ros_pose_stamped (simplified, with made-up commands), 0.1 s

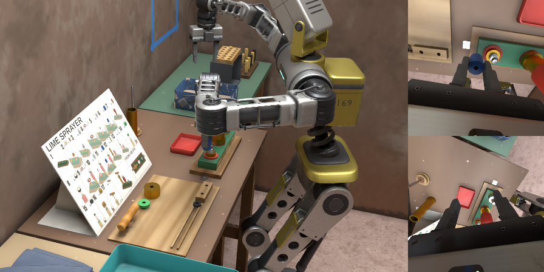R 334 -335 292, 0 0 -100, -97 -23 0, 64. L 335 -12 125, 0 1 -100, -42 -91 -1, 27. Base. Camera 444 1630 1021, -5 -88 -47, -100 4 4
right_pose: {position: {x: 0.3341, y: -0.3348, z: 0.2921}, orientation: {x: 0.785, y: -0.619, z: 0.000, w: 0.000}}
right_gripper: {position: 0.0636}
left_pose: {position: {x: 0.3349, y: -0.0119, z: 0.1245}, orientation: {x: -0.977, y: 0.214, z: 0.001, w: 0.003}}
left_gripper: {position: 0.0274}
base: {forward: 0.0000, left: 0.0000, turn_left: 0.000}

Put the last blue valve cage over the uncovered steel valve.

left_pose: {position: {x: 0.3224, y: -0.0422, z: 0.1345}, orientation: {x: -0.977, y: 0.214, z: 0.001, w: 0.002}}
left_gripper: {position: 0.0217}
base: {forward: -0.0001, left: 0.0000, turn_left: 0.000}
